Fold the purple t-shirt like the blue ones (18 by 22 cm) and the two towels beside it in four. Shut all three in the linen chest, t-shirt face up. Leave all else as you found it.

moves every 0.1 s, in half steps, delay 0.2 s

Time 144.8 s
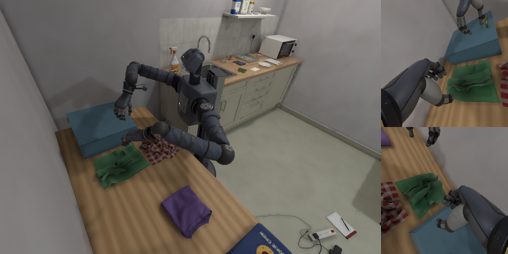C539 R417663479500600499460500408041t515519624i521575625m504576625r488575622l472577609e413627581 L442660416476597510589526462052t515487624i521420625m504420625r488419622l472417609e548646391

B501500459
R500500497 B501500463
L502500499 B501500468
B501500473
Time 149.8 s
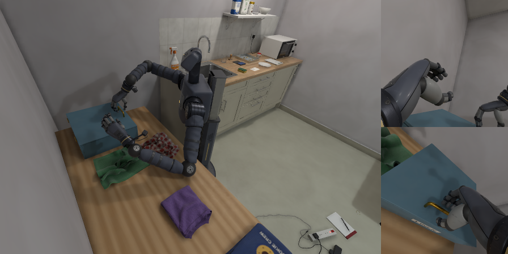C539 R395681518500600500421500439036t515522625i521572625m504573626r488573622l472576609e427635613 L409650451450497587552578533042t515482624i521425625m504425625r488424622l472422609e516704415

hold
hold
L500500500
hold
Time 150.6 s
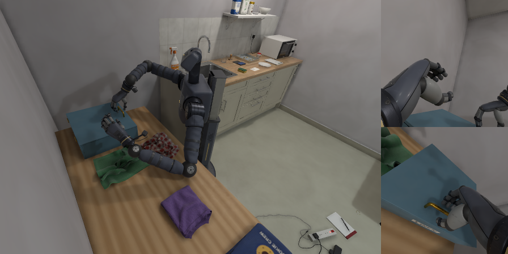C539 R395681518500600500421500439036t515522625i521572625m504573626r488573622l472576609e427635613 L409650451450496587552578534042t515482624i521425625m504425625r488424622l472422609e517702413

Le483538544
L496506498500500497500
hold
L500500497500500500500
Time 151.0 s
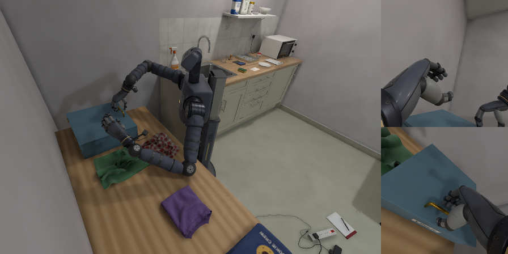C539 R395681518500600500421500438036t515522625i521572625m504573626r488573622l472576609e427635613 L409650451450497586552579533042t515482624i521425625m504425625r488424622l472422609e516704416

R500496497
hold
L500500497
Re500498500 L500496497e500494500
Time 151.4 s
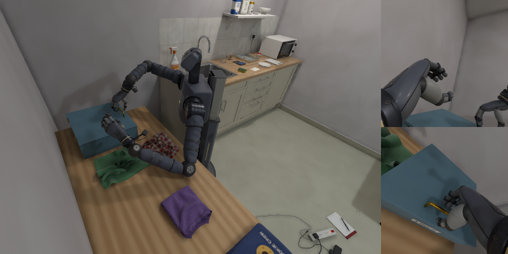C539 R395681518500600500421500439036t515522625i521572625m504573626r488573622l472576609e427635613 L409650451450498586553579533042t515482624i521425625m504425625r488424622l472422609e516704415

R500502497e500494500 L500490497e500488500
R500502500e498490501 L500484500e501482502
Re498490501 L501480502e501478502
Re498488501 L501476502e501474502
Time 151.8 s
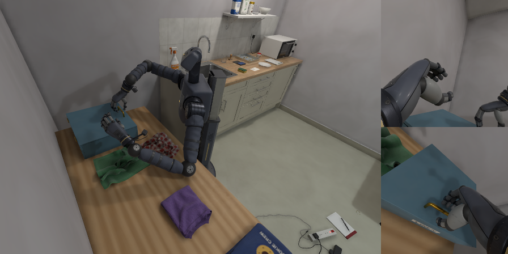C539 R395681518500600500421500438036t515522625i521572625m504573626r488573622l472576609e426634613 L409648451450498586553578533042t515482624i521425625m504425625r488424622l472422609e516702415

Re498486501 L500470500e498470501
R500502500e497484500 L500466500e498466501
Re499482498 L500464500e500464500
Re499482498 L500462500e500462500
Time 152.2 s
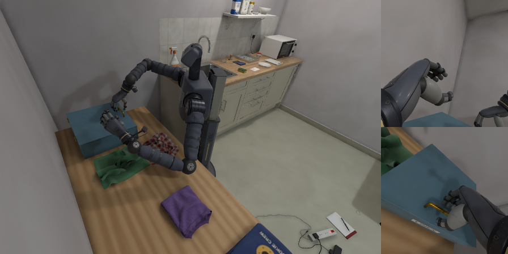C539 R394681518500600500421500439036t515522625i521572625m504573626r488573622l472576609e426632613 L409643451450498587553578533042t515482624i521425625m504425625r488424622l472422609e516697415

Re499482498 L500460500e500460500
Re499482498 L500458500e500460500
Re499482498 L501458502e500460500
Re499482498 L501458502e500460500
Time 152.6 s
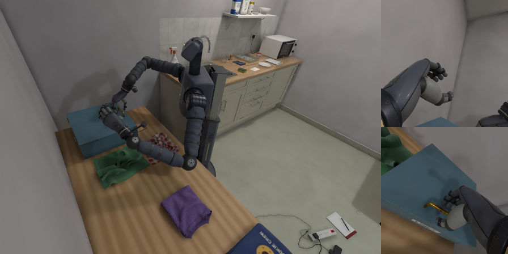C539 R395681518500600500421500439036t515522625i521572625m504573626r488573622l472576609e426628613 L409634451450498586553578533042t515482624i521425625m504425625r488424622l472422609e516688415

Re500482497 L500460500e500460500
R500500500e500482497 L500462500e501462502
Re500480497 L500466500e501464504
Re500482497 L500470500e500468503
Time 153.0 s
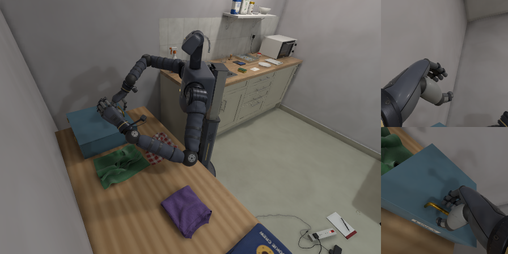C539 R395681518500600500421501439036t515522625i521572625m504573626r488573622l472576609e426623613 L409625451450498586553578533042t515482624i521425625m504425625r488424622l472422609e516679415

Re500488497 L500474500e500472500
Re502490499 L500478500e500478500
R500498500e502492499 L500482500e500482500
Re500494500 L500488500e500488500
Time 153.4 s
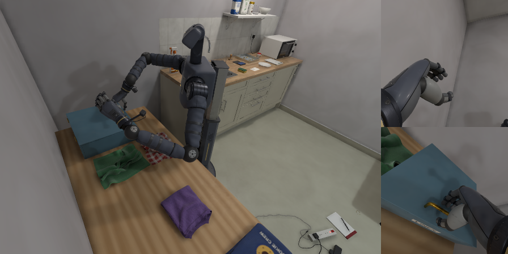C539 R395681518500600500421501439036t515522625i521572625m504573626r488573622l472576609e426620612 L409618451450498587553578533042t515482624i521425625m504425625r488424622l472422609e516672415

R500498500 L500494500e500494500
Le500498500
hold
hold
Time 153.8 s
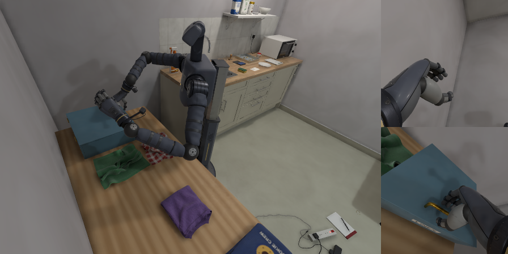C539 R395681518500600500421500439036t515522625i521572625m504573626r488573622l472576609e426618612 L409615451450498587553578533042t515482624i521425625m504425625r488424622l472422609e516669415

L501498502e497508508
Le490520522
Le485530534
Le482532540
Le478532545
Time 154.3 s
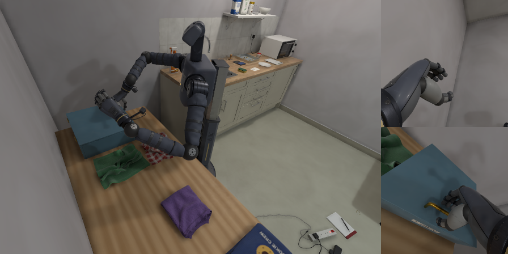C539 R395681518500600500421500439036t515522625i521572625m504573626r488573622l472576609e426618612 L409615451450498586553578533042t515482624i521425625m504425625r488424622l472422609e514673420

Le474532549
Le472530553
Le469526556
L498500501499498498500e482516534
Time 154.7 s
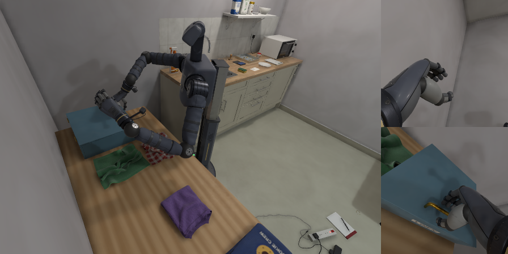C539 R395681518500600500421500439036t515522625i521572625m504573626r488573622l472576609e426618612 L409615451450498586553578533042t515482624i521425625m504425625r488424622l472422609e510679428

R500502500 L498498501498494494500e503502500
R502504499 L500496503496490490500
R503504500 L500498503495488485500
R501504502 L498498504494488484500
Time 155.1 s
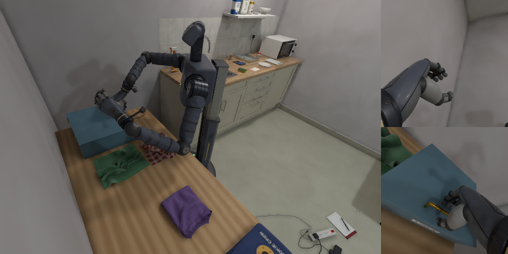C539 R394681518500600500421500439036t515522625i521572625m504573626r488573622l472576609e426619612 L408615451447500585554577534042t515482624i521425625m504425625r488424622l472422609e508681433

R500506500 L497498505494488484500
R500506500 L495498507495486485500
R500504500 L495498504495486485500
L498496504494486484500
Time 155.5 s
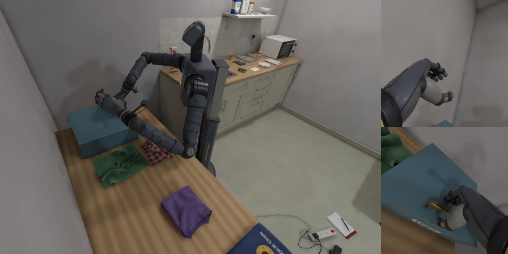C539 R395682518500600500421500439036t515522625i521572625m504573626r488573622l472576609e426619612 L407615452441509580559572535042t515482624i521425625m504425625r488424622l472422609e514676424

R501502502 L498496507494488484500
L498496507495488485500
L494498505495486485500
L493498504494484484500
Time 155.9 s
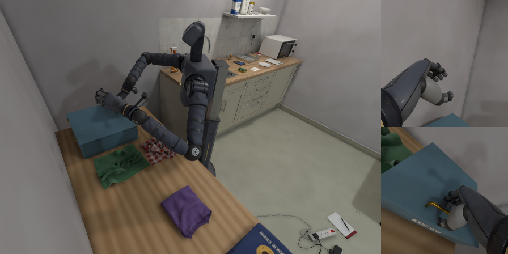C539 R395683518500600500421500439036t515522625i521572625m504573626r488573622l472576609e426620612 L407615453435520573564567539042t515482624i521425625m504425625r488424622l472422609e518666412

L495498504494486484500
L495496504495486485500
L495496504494486484500
L495498507494486484500
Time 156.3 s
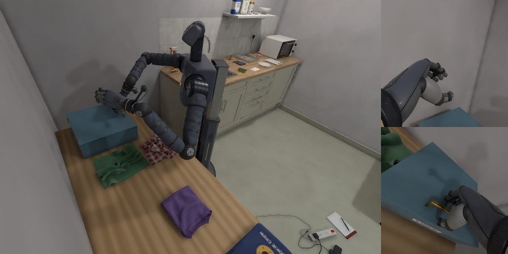C539 R395683518500600500421500439036t515522625i521572625m504573626r488573622l472576609e426620612 L405615454430532564567560544042t515482624i521425625m504425625r488424622l472422609e510672419

L495498507494486484500
L495498504494486484500
R500500500 L497498505494488484500
L497498505495488485500
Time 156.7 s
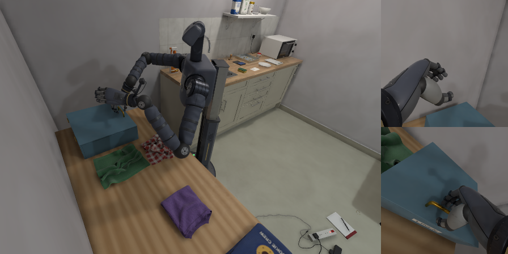C539 R395683518500600500421500439036t515522625i521572625m504573626r488573622l472576609e426620612 L404615454428542555569554549042t515482624i521425625m504425625r488424622l472422609e504671420

L495496504495490488500
L495498504496492490500
L498498504498494494500
L501498502497496497500
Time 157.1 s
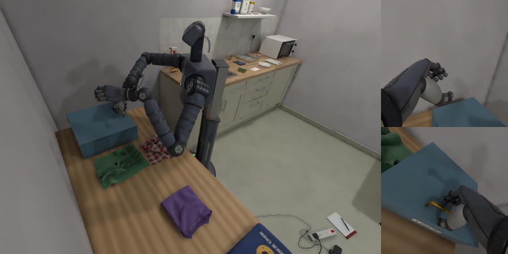C539 R395683518500600500421500439036t515522625i521572625m504573626r488573622l472576609e426620612 L403615455428552546570548553042t515482624i521425625m504425625r488424622l472422609e495667419

hold
L500500500
hold
Rt500504500i500497500m500497500r500498500l500498500
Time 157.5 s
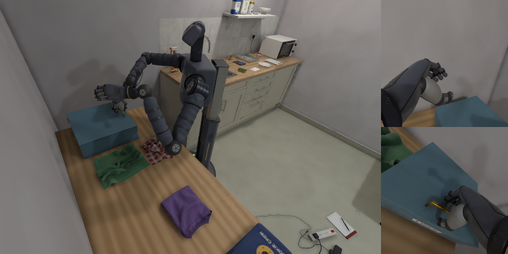C539 R395683518500600500421500439036t515522625i521572625m504573626r488573622l472576609e426620612 L403615455428554544569547554042t515482624i521425625m504425625r488424622l472422609e493666419

R500500500t500506500i500495500m500494500r500495500l500496500
Ri500495500l500496500
Rt500505500i500495500m500494500r500495500l500495500
Rt500505500i500495500m500494500r500495500l500495500
Rt500505500i500495500m500494500r500495500l500495500
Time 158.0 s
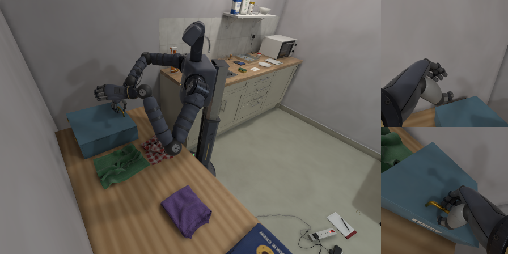C539 R395683518500600500421500439026t515526625i521568625m504568626r488569622l472572609e426620612 L403615455428554544569547554042t515482624i521425625m504425625r488424622l472422609e493666419

Rt499505500i500495500m500494500r500495500l500494500
Rt499505500i500495500m500494500r500495500l500494500
Rt500505500i500495500m500494500r500495500l500494500
Rt500506500i500494500m500494500r500495500l500494500
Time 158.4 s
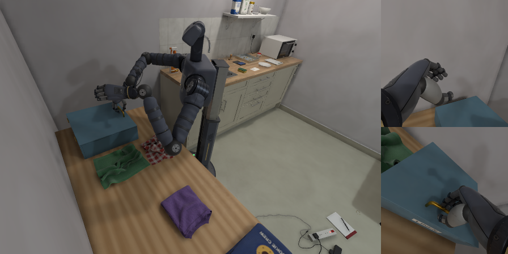C539 R395683518500600500421500439014t515532625i521562626m504561626r488564622l472566609e426620612 L403615455428554544569547554042t515482624i521425625m504425625r488424622l472422609e493666419

Rt500506500i500494500m500494500r500495500l501494500
Rt500506500i500494500m500495500r500495500l501494500
Rt500504499i500497499m500498499r500493500l500494500
Rt502518493i500490496m500495497r500491500l500498499
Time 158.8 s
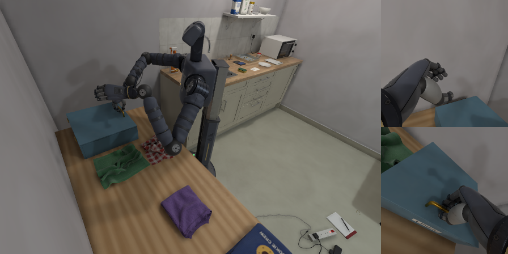C539 R395683518500600500421500439001t515538625i521556626m504554626r488558622l472558610e426620612 L403615455428554544569547554042t515482624i521425625m504425625r488424622l472422609e493666419

Rt504533483i499483492m500491495l501496499
Rt506542474i498479489m500489494r501493497l502495498
Rt506540475i498479489r501492496l501495499
hold
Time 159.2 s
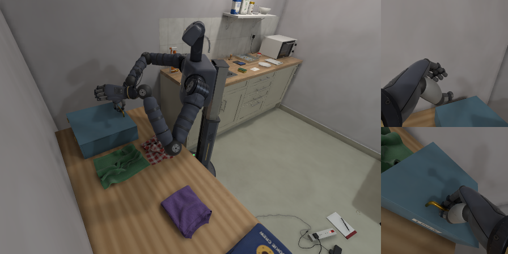C539 R395684518500600501421501438000t515542624i521551625m504549624r487551623l472556610e426620612 L403615455428554544569547554042t515482624i521425625m504425625r488424622l472422609e493666419

Rr501494497l502494498
Ri498478488r501496498l503493498
R499490498r501499500
R499484498
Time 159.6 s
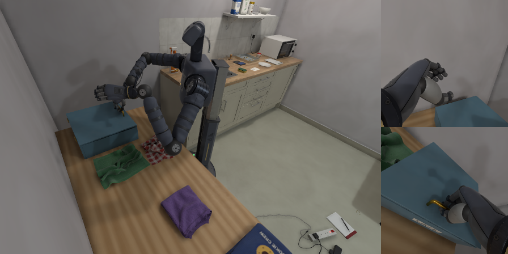C539 R395684518500600500422500438000t514546622i521551625m503546623r487546620l472556610e426620612 L403615455428554544569547554042t515482624i521425625m504425625r488424622l472422609e493666419

R497480497
R496478498t508537477i498477488
R496476498
R497476497502502499500
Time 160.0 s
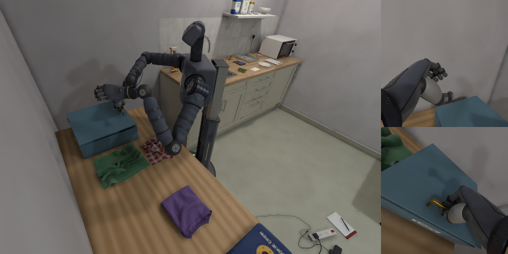C539 R395681518500600500422500438000t514546622i521551625m503546623r488546621l472556610e426619612 L403615455428554544569547554042t515482624i521425625m504425625r488424622l472422609e493666419

R496476495m502493496
R496478495i497476487
R497480497
R497482497
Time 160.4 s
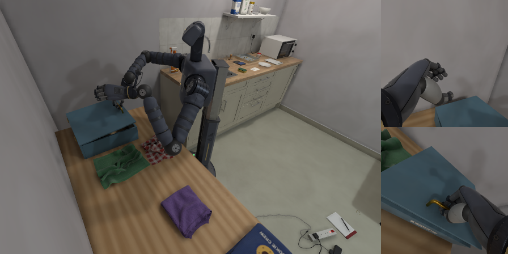C539 R394676517501600501422501438000t514547622i521551625m503546623r488546621l472556610e426616612 L403615455428554544569547554042t515482624i521425625m504425625r488424622l472422609e493666419

R497486497
R499490498r500499500l503493497
Ri497476487
hold
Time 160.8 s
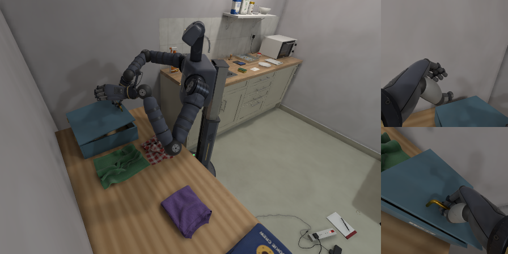C539 R393673517501600500422501438000t514547622i522551625m503546623r488546621l472556610e425614611 L403615455428554544569547554042t515482624i521425625m504425625r488424622l472422609e493666419

Rr500498499l503494498
hold
R499494498
R497484497i497475486l503494498
R493474495502502499500
R491464492
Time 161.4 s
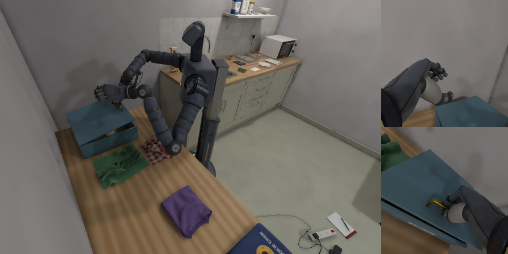C539 R393672517501600500422501438000t514547622i521551625m503546623r488546621l473556610e425614611 L403615455428554544569547554042t515482624i521425625m504425625r488424622l472422609e493666419

R488454489503502500500t508536477i497475486l502495498e495468485
R487452488
R487454488502502499500
R485454489l503495498
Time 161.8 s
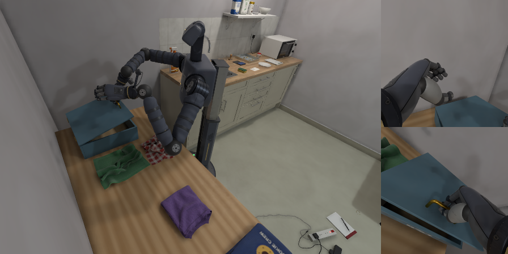C539 R391665515502600501422503438000t514548622i522551625m503546623r488546621l473557610e425610609 L403615455428554544569547554042t515482624i521425625m504425625r488424622l472422609e494666419

R483452486
R483454486503502500500
R483454486i497474485
R481456484l502495498
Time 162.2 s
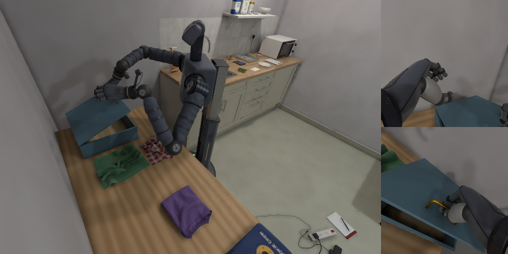C539 R387656512503600502422504438000t514548622i521551625m503546623r488546621l473557610e424605605 L403615455428554544569547554042t515482624i521425625m504425625r488424622l472422609e494666419

R481456484500502500500
R481456484502500499500
R480456483e498474467
R479458481501502502500t509534478e501472470
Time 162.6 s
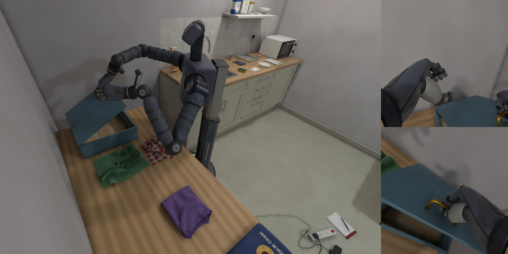C539 R382646508505600503422506438000t514549622i522551625m503546623r487546621l473557609e422601598 L402615455428554544569547554042t515482624i521425625m504425625r488424622l472422609e494666419

R479458481501502502500i497473485
R477458480
R476460481501502502500
R476460481
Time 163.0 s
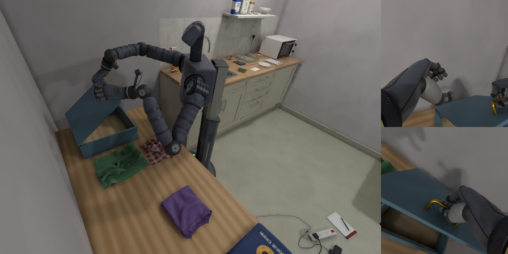C539 R377639504506600504422507438000t514549622i522551625m503546623r487546621l473557609e422597593 L402615455429554544569547554042t515482624i521425625m504425625r488424622l472422609e493666419

R475460480501500502500i497472484
R473460478
R473462478501502502500
R473462478
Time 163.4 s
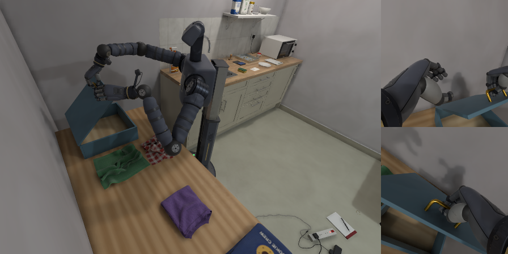C539 R370632499508600505422509438000t514549622i521552625m503546623r487546621l473557609e422594581 L402615455429554544569547554042t515482624i521425625m504425625r488424622l472422609e493666419

R473460478
R475464480503502503500
R481468484
R488472489
